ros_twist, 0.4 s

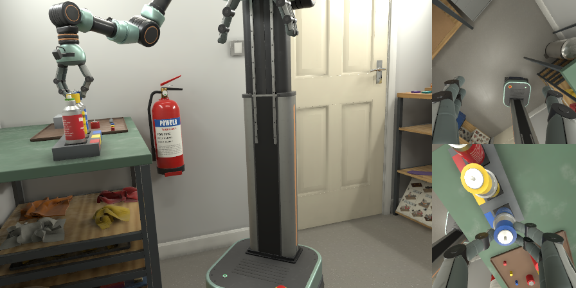R 512 -410 1024, 0 0 -100, 39 -92 0, 26, tips 0 -22 145, 12 23 146, -12 21 147. L 596 233 1135, 0 0 -100, 0 -100 0, 126, tips 0 75 145, 12 -74 147, -12 -74 147. Base. Camera 1282 506 1058, -86 -48 -20, -47 88 -6

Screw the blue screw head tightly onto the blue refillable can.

right_twist: {linear: {x: 0.003, y: 0.003, z: -0.001}, angular: {x: 0.00, y: 0.00, z: -1.94}}
right_gripper: {position: 0.012}
right_thumb: {thumb_x: 0.000, thumb_y: 0.000, thumb_z: 0.000}
right_index: {index_x: 0.000, index_y: 0.000, index_z: 0.000}
right_middle: {middle_x: 0.000, middle_y: 0.000, middle_z: 0.000}
left_twist: {linear: {x: 0.000, y: 0.000, z: 0.000}, angular: {x: 0.00, y: 0.00, z: 0.00}}
left_gripper: {position: 0.126}
left_thumb: {thumb_x: 0.000, thumb_y: 0.000, thumb_z: 0.000}
left_index: {index_x: 0.000, index_y: 0.000, index_z: 0.000}
left_middle: {middle_x: 0.000, middle_y: 0.000, middle_z: 0.000}
cmd_vel: {linear: {x: 0.000, y: 0.000}, angular: {z: 0.000}}
